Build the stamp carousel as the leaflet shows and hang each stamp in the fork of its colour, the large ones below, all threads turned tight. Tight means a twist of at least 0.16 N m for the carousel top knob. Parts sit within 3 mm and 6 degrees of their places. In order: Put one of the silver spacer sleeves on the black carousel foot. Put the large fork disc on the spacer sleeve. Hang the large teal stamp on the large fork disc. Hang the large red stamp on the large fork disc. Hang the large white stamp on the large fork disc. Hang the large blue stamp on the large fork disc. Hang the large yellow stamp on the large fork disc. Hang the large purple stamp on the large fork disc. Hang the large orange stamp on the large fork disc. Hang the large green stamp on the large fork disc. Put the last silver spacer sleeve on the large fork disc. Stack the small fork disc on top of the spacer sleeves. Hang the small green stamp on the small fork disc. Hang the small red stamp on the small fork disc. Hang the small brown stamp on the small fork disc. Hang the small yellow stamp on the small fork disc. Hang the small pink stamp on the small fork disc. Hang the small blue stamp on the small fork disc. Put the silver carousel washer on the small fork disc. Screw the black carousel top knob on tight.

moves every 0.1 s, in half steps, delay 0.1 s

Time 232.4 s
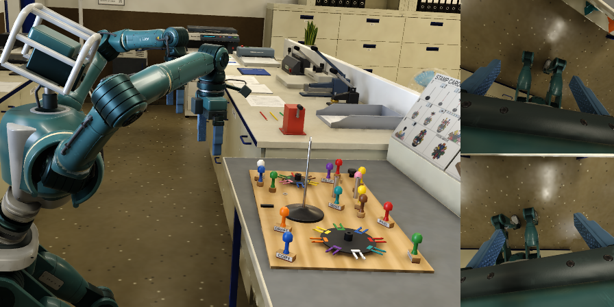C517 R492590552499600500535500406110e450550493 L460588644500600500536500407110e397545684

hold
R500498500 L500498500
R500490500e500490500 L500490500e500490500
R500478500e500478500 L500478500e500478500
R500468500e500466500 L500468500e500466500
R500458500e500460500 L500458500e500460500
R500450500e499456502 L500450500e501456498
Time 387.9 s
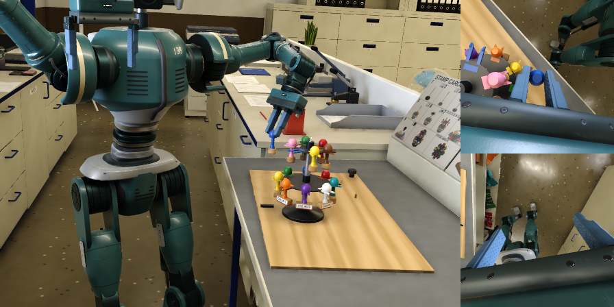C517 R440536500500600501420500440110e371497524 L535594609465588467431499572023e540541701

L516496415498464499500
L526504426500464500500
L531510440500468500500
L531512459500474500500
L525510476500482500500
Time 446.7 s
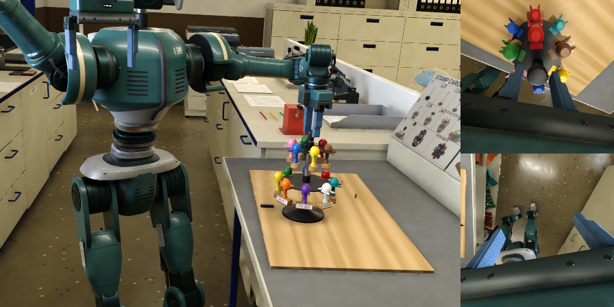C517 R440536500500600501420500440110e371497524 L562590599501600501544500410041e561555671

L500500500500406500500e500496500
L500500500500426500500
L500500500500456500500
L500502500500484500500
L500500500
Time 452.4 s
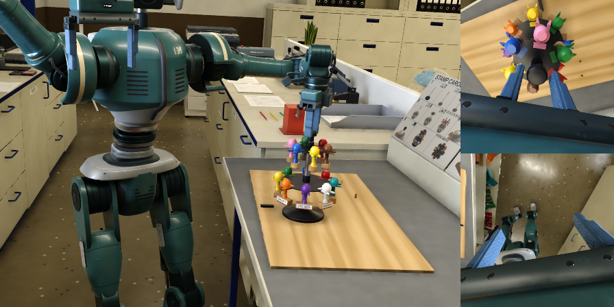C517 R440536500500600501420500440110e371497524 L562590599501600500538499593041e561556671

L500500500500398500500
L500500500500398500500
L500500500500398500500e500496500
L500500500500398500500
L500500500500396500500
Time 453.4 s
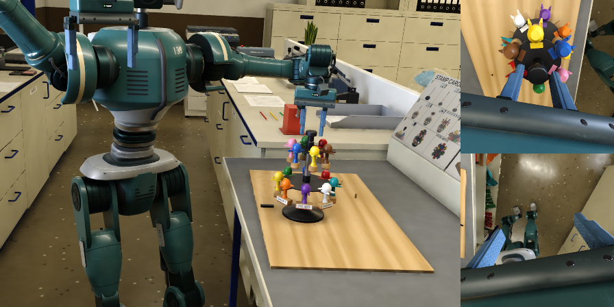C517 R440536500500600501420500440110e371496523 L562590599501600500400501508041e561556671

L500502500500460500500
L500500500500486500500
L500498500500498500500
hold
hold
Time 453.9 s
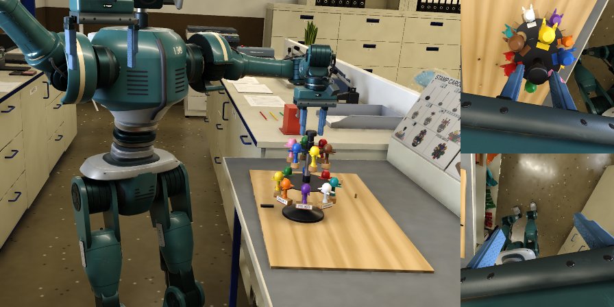C517 R440536500500600501420500440110e371496523 L562590599501600500401501483041e561556671

hold
L500500500500500500460
hold
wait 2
L500500500500504500500
L500500500500524500500e500494500
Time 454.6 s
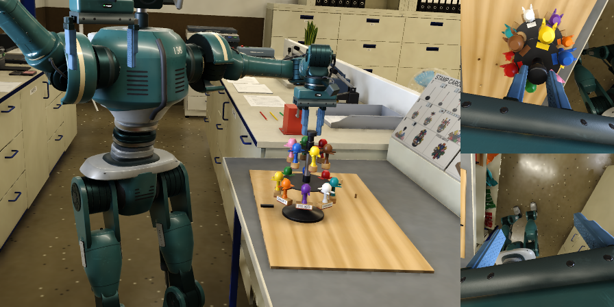C517 R440536500500600501420500440110e371496523 L562590599501600500401501483030e561556671

L500500500500548500500
L500500500500570500500
L500500500500584500500
L500500500500590500500
L500500500500590500500
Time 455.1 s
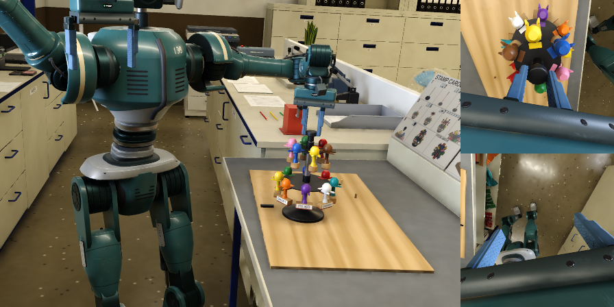C517 R440536500500600501420500440110e371496523 L562590599501600500405501531030e561555671

L500500500500590500500
L500500500502592501500
L500500500502592501500
L498500499500588500500
L498500499500576500500
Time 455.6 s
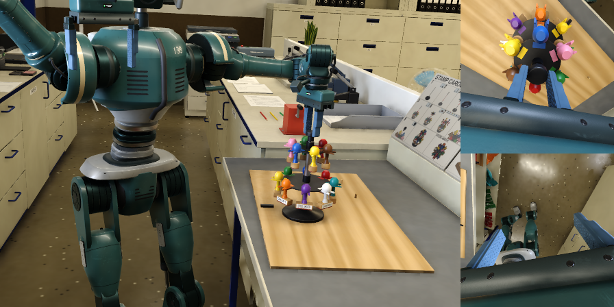C517 R440536500500600501420500440110e371496523 L562590599501600500452500588030e561556671

L500500500500564500500e500494500
L500500500500546500500
L499500502500532500500
L499500502500524500500
L500500500502522501500
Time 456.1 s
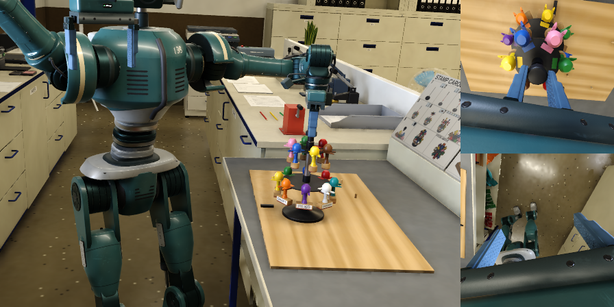C517 R440536500500600501420500440110e371496523 L562590599501600500510500599030e561555671

L498500499502522501500
L499500502500522500500
L499500502501524498500
L499500502501522498500
L499500502500518500500
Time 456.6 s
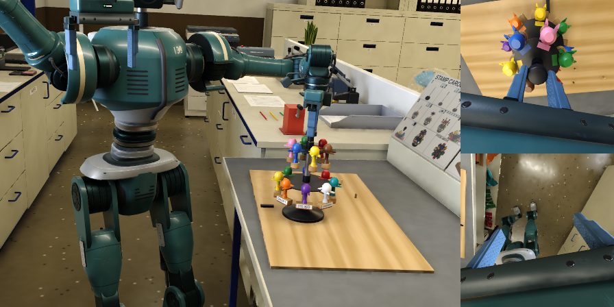C517 R440536500500600501420500440110e371496523 L562590599501600500530500595030e561555671

L499500502502512501500
L499500502502508501500
L499500502502508501500
L499500502502508501500
L499500502500510500500
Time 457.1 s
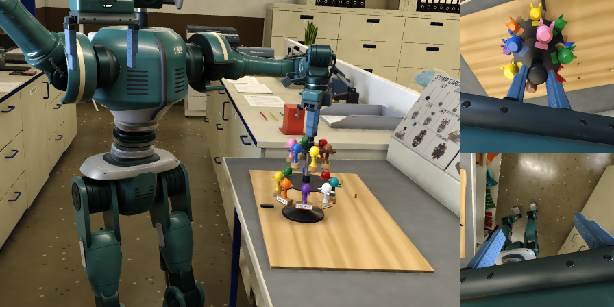C517 R440536500500600501420500440110e371496523 L562590599501600500540500592030e561555671

L499500502500510500500
L499500502502508501500
L500500500500500500500
hold
hold
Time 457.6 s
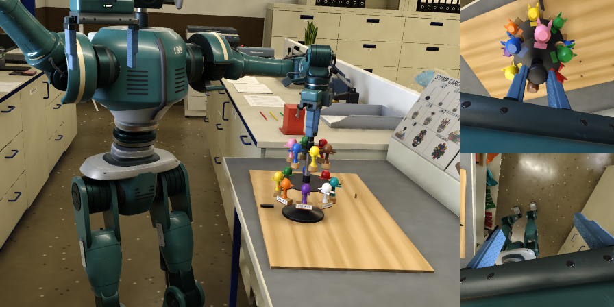C517 R440536500500600501420500440110e371496523 L562590599501600500545500589030e561555671

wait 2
L500500500500506500500
L500500500500516500500
L500500500500522500500
L500500500500520500500
L500500500500514500500
hold
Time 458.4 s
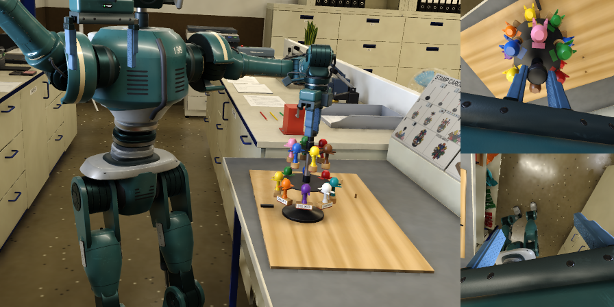C517 R440536500500600501420500440110e371496523 L562590599501600500555500584030e561555671

hold
L500500500500502500515
hold
hold
hold
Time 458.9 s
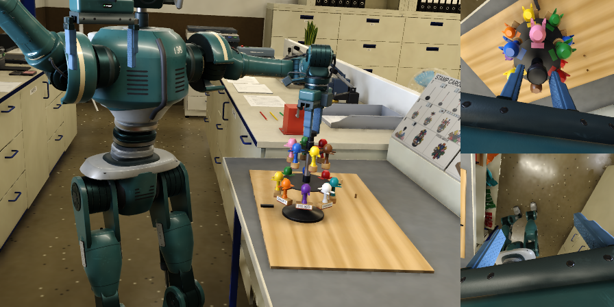C517 R440536500500600501420500440110e371496523 L562590599501600500557500582040e561555671

L500496500
L500478500
L497458501
L488450503
L473452505
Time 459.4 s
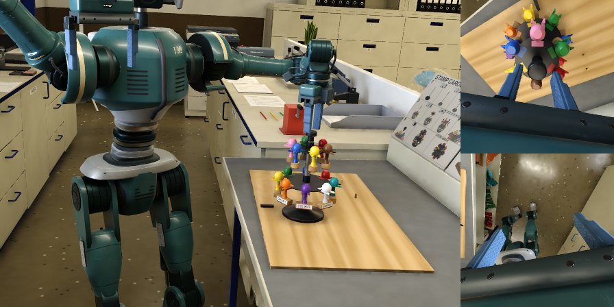C517 R440536500500600501420500440110e371496523 L562586599501600500558500582045e561555670

L446454507e504484495
L418458509e504476491
L403470513e504480491
L400482514e505482489
L416490513e506484487
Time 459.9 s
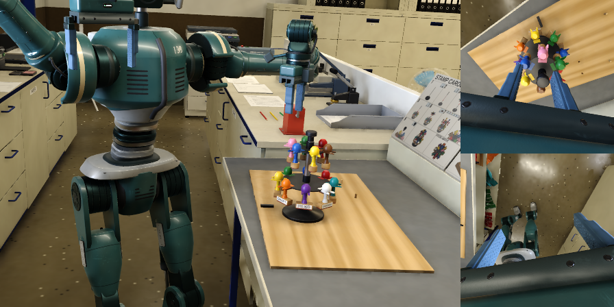C517 R440536500500600501420500440110e371496523 L546574602502600500557499582045e562551667

L440494509
L469498505
hold
hold
L500500500
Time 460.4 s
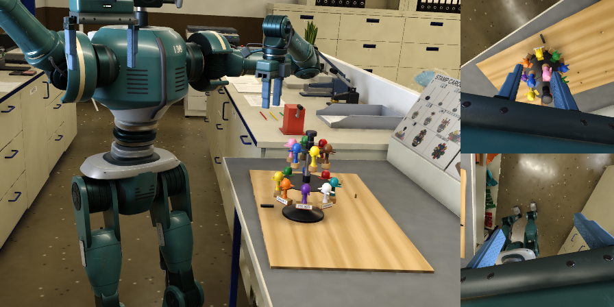C517 R440536500500600501420500440110e370496523 L532573604502600500557499582045e563548665

hold
hold
hold
hold
hold
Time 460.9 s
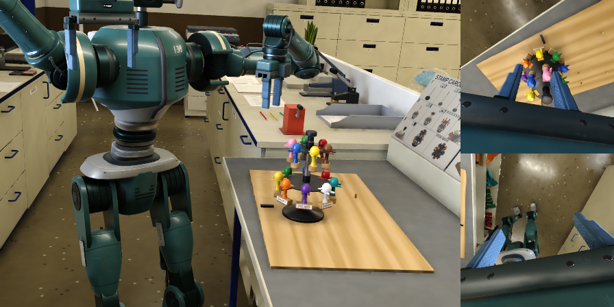C517 R440536500500600501420500440110e370496523 L532573604501600500557500582045e563548665

hold
hold
hold
hold
hold
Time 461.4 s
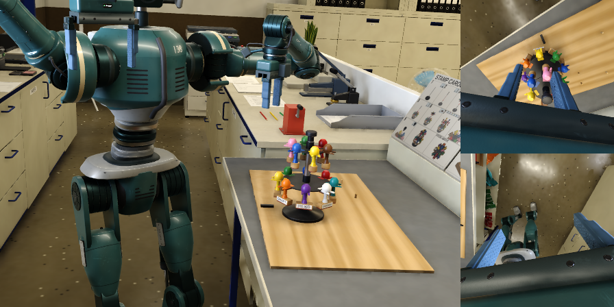C517 R440536500500600501420500440110e370496523 L532573604501600500557500582045e563548665

done
